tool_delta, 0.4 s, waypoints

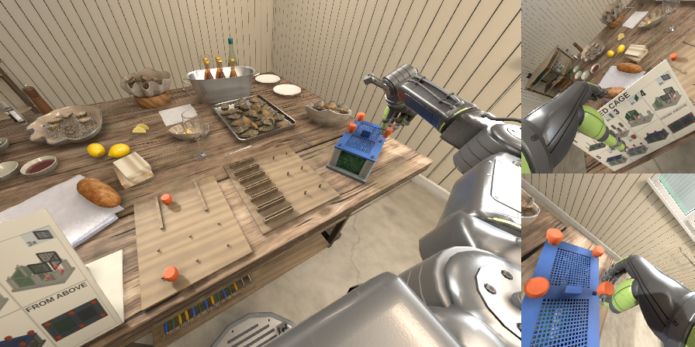R 470 376 607, 4 100 1, 87 -3 48, 23, tips 13 26 124, 23 62 125, 5 65 125, -10 43 56, -22 42 51. L -514 221 47, 0 100 1, 42 1 -91, 96, tips 15 12 123, 21 -106 124, 4 -106 125, -13 -107 122, -28 -104 102. Base. Camera 545, 0 71 71, 100 0 0

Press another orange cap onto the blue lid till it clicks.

R500501508501499500485t504533488i497482493m500484493r500500500l500500501 L500500500500500500500 B500500500
